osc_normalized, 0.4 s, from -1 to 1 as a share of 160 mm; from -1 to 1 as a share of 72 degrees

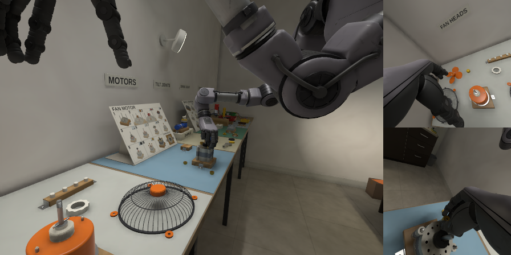R 332 -433 105, 1 0 -100, -30 95 -1, 11, tips 17 35 124, 22 60 124, 5 62 124, -11 40 62, -27 38 56. L 603 157 395, 0 0 -100, -100 0 0, 96, tips 15 12 123, 26 -105 124, 5 -106 125, -16 -106 122, -40 -102 103. Base. Camera 468 399 360, -5 -98 -20, -100 4 5

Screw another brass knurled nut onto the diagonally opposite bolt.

[0.001, 0.006, -0.007, -0.001, 0.005, -0.635, 1.00, 0.000, 0.000, -0.006, -0.001, 0.007, -0.004, 0.000, -0.010, 0.000, 0.000, 0.006, -0.024, -0.001, 0.007, -0.019, 0.000, 0.000, 0.000, 0.000, 0.000, 0.000, -1.00, 0.000, 0.000, 0.000, 0.000, 0.000, 0.000, 0.000, 0.000, 0.000, 0.000, 0.000, 0.000, 0.000, 0.000, 0.000, 0.000, 0.000, 0.000]
